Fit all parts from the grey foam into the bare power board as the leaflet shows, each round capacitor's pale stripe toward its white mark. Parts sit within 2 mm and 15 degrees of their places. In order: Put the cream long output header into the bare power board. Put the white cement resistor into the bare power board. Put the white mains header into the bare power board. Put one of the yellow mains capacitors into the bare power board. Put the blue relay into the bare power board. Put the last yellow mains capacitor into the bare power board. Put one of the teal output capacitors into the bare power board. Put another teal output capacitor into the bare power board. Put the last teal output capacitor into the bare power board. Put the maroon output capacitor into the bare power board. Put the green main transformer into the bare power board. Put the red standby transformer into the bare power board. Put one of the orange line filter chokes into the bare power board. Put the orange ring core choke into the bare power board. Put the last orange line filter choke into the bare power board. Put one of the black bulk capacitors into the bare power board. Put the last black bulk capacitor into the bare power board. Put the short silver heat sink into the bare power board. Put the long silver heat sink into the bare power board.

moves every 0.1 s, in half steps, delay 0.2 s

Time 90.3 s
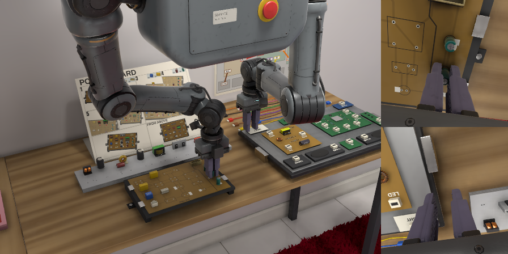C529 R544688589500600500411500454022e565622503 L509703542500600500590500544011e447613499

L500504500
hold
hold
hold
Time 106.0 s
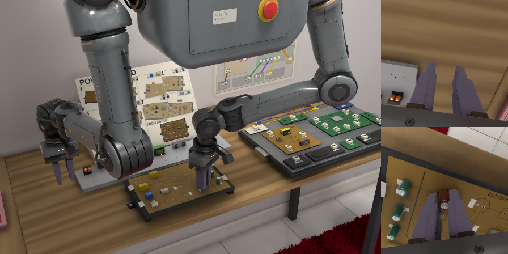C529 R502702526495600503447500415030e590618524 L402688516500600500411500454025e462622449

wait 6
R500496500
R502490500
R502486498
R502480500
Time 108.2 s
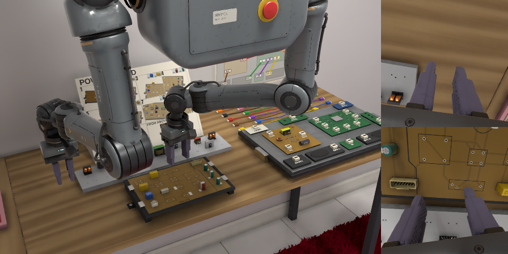C529 R479698561499600501422500437053e557623524 L402688516500600500411500454025e462622449

R448502578500520500500
R455502565500516500500
R467502546500510500500
R481500526
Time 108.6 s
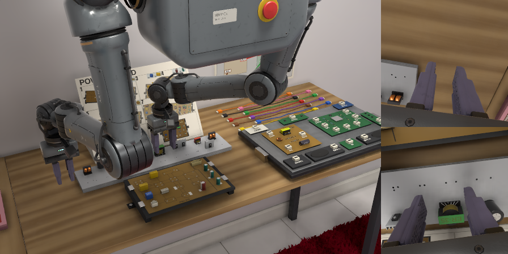C529 R469699577500600500413500450053e544620532 L402688516500600500411500454025e462622449

R495500511
R500500502
hold
hold
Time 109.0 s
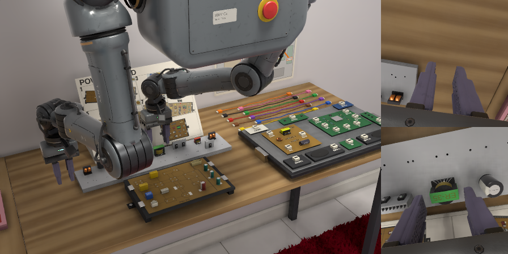C529 R464699583500600500411500454053e537617538 L402688516500600500411500454025e462622449

R500520500e497494512
R500538500
R500534502
R500522500
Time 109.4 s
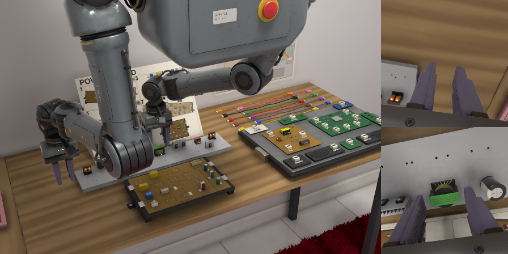C529 R464703583500600500411500454053e536616540 L402688516500600500411500454025e462622449

R500512500
R500504500
hold
R500500500500500500460
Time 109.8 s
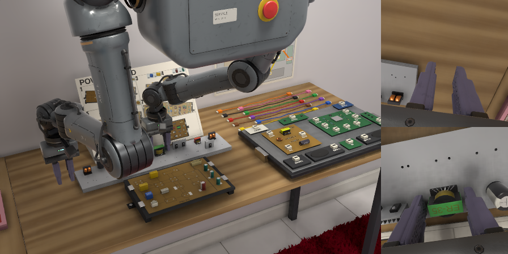C529 R464706583500600500411500454053e535615541 L402688516500600500411500454025e462622449

R500500500500500500460
R500500500500500500460
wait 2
R500500500500500500460
hold
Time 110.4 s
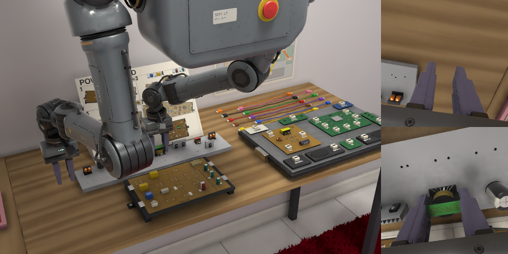C529 R464706583500600500411500454039e535615541 L402688516500600500411500454025e462622449

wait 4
R500486500
R504474496
R525478469
R546486441
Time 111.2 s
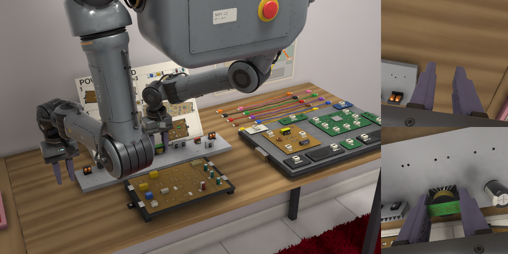C529 R464704583500600500411500454039e535615540 L402688516500600500411500454025e462622449

R560490421
R563490417
R563490417
R563490419
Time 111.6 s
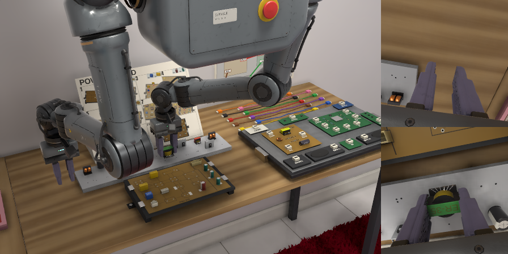C529 R476700568500600500411500454039e553622526 L402688516500600500411500454025e462622449

R562490421
R556490425
R542492443
R528496463
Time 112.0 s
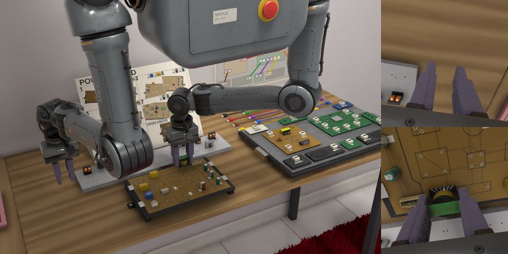C529 R489698550500600500411500454039e570622515 L402688516500600500411500454025e462622449

R514498482
hold
hold
hold
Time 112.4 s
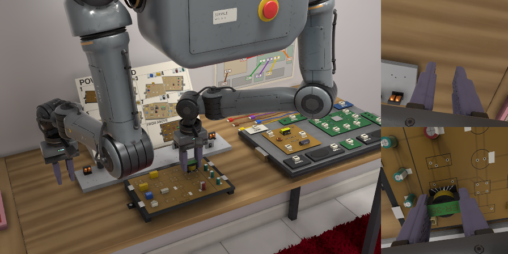C529 R493697545500600500411500454039e575622513 L402688516500600500411500454025e462622449

R500508500
R500518500
R498516500
R498510500
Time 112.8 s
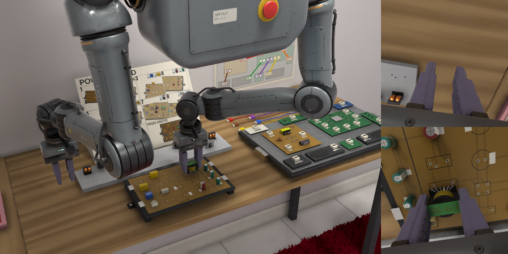C529 R493699545500600500411500454039e575622513 L402688516500600500411500454025e462622449

R500506500
R500506500
hold
R500502500
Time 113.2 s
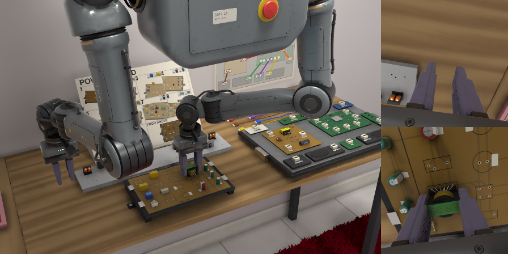C529 R493702545500600500411500454039e574622514 L402688516500600500411500454025e462622449

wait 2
R500500500
R498500500
R498502502
R500502502
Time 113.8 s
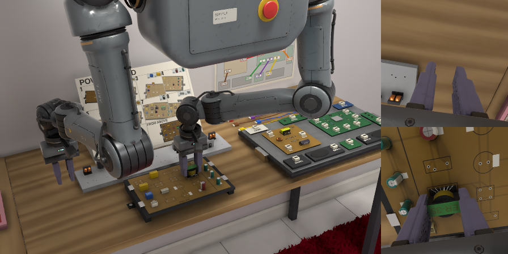C529 R493702545500600500411500454039e574622514 L402688516500600500411500454025e462622449

hold
R500502498
R500504498
R500504500
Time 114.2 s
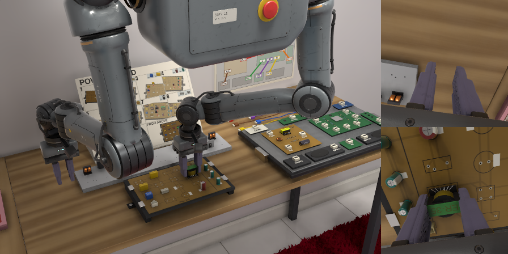C529 R493702545500600500411500454039e574622514 L402688516500600500411500454025e462622449

hold
hold
R500502500500500500517
hold
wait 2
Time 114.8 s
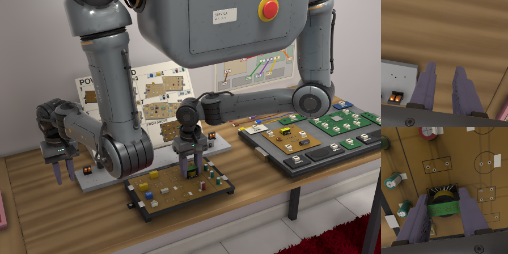C529 R493703545500600500411500454039e574622515 L402688516500600500411500454025e462622449

hold
hold
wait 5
R500496500
R500492500
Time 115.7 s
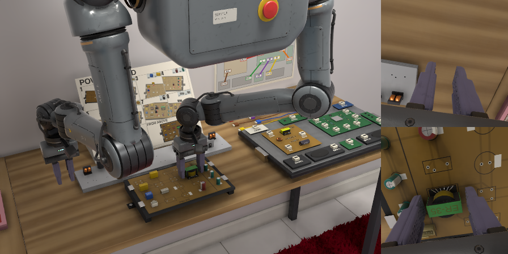C529 R493703545500600500411500454056e574622515 L402688516500600500411500454025e462622449

R500482500
R500472504
R502458518
R504450538500500500478
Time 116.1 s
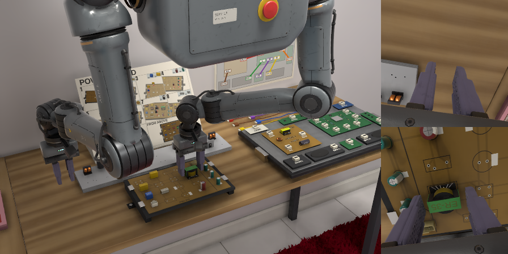C529 R493700545500600500411500454056e574622514 L402688516500600500411500454025e462622449

R505466566
R506488588
R507498596
R509500596
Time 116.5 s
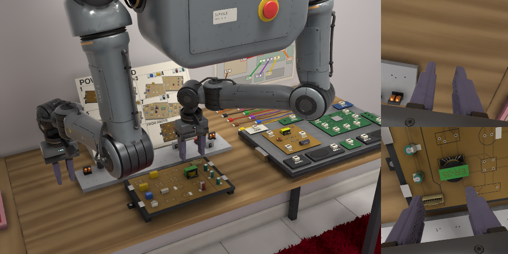C529 R494692559499600500411499454056e570622512 L402688516500600500411500454025e462622449

R509500596
R507500598
R507500596
R508502594
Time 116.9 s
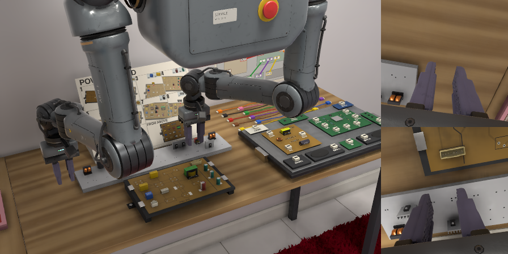C529 R496692580500600499411499454034e561623519 L402688516500600500411500454025e462622449

R507514586
R506526572
R505532544
R502530516
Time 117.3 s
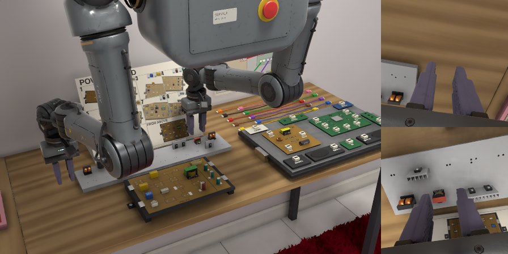C529 R498695599500600499411499454034e554621532 L402688516500600500411500454025e462622449

R500520502
hold
hold
hold
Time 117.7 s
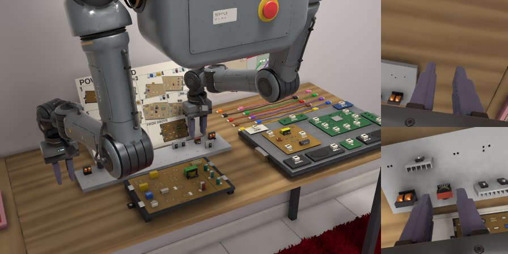C529 R498700601500600500411500454034e554621535 L402688516500600500411500454025e462622449

R500520500e504498516
R500538502
R500534502
R498522498500500500500
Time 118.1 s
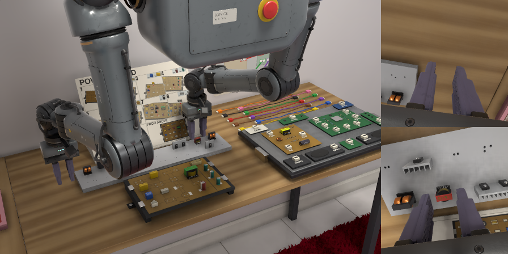C529 R498704601500600500411500454034e554620538 L402688516500600500411500454025e462622449

R498512500
hold
hold
R502500498500500500466
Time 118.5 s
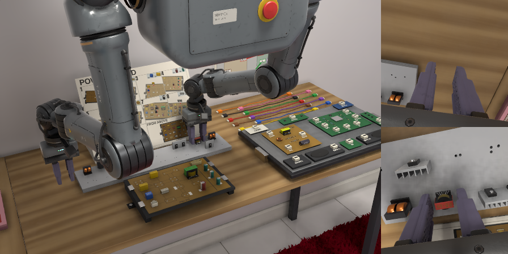C529 R498707601500600500411500454034e554620539 L402688516500600500411500454025e462622449

hold
hold
hold
hold
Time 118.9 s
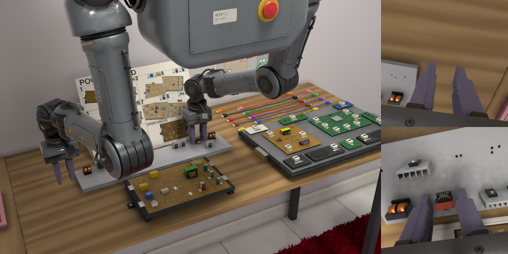C529 R498707601500600500411500454034e554620539 L402688516500600500411500454025e462622449

hold
hold
hold
R498486500
R498470496
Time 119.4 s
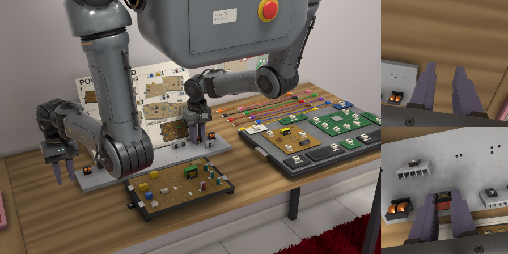C529 R498707601500600500411500454021e554620539 L402688516500600500411500454025e462622449

R494452481
R489440459
R480452432
R474472410
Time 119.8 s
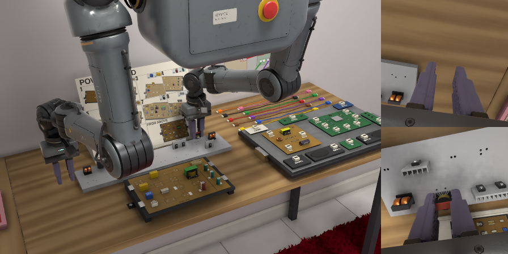C529 R497699598500600500411500454021e555621535 L402688516500600500411500454025e462622449

R471486401
R471496399
R471500399
R473500398
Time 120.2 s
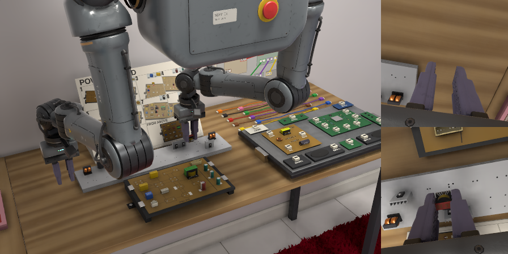C529 R490693576500600500411500454021e560623521 L402688516500600500411500454025e462622449

R473500400
R471502401
R471506405
R474512412
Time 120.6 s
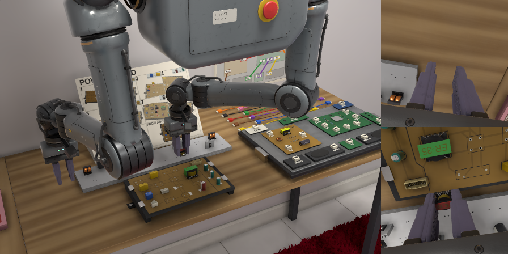C529 R484693554500600500411500454021e565623517 L402688516500600500411500454025e462622449

R483522439
R493528471
R497518490
hold
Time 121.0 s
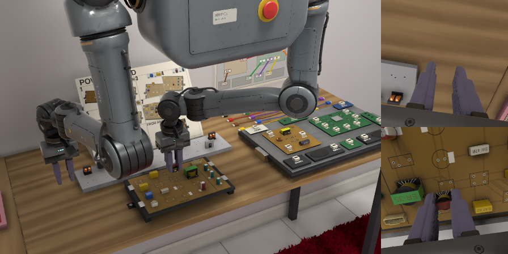C529 R480698540500600500411500454021e565623517 L402688516500600500411500454025e462622449

hold
hold
R498508500
R496518500
R496516502
